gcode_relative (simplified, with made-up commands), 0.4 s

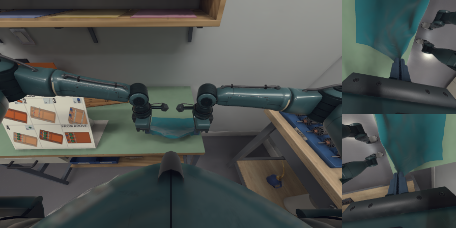R 401 -117 133, 0 0 -100, 100 -1 0, 2. L 407 107 132, 1 1 -100, -100 0 -1, 2. Base. Head 0 48. Camera 108 0 576, 67 0 -74, 0 -100 0

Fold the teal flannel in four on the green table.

T1 G91 G1 X-24.4 Y8.6 Z36.9 A0.0 B0.0 C0.0 S0.0
T2 G91 G1 X-23.0 Y9.0 Z37.6 A0.0 B0.0 C0.0 S0.0
M100 (base) -0.3 -0.1 0.0
